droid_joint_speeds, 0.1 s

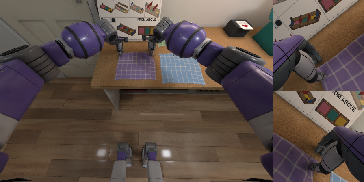R joints 99 21 -74 63 42 -58 45, 704 -97 21, 1 0 -100, 100 4 1, 30, tips 15 24 124, 21 69 125, 4 70 125, -13 70 122. L joints 100 25 -79 67 45 -56 47, 694 106 19, 1 0 -100, -100 7 -1, 31, tips 15 -24 124, 21 -70 125, 4 -70 125, -12 -71 121. Torso joints 364. Base. Head 0 62. Camera 170 0 444, 47 0 -88, 0 -100 0

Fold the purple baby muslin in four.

[0.06, 0.03, 0.03, 0.09, 0.04, -0.10, -0.01, 0.68, 0.000, 0.000, 0.000, 0.000, 0.000, 0.000, 0.000, 0.000, 0.000, 0.000, 0.000, 0.000, 0.05, 0.03, 0.03, 0.07, 0.03, -0.09, -0.01, 0.67, 0.000, 0.000, 0.000, 0.000, 0.000, 0.000, 0.000, 0.000, 0.000, 0.000, 0.000, 0.000, 0.000, 0.000, 0.000, 0.00, 0.00, 0.00]
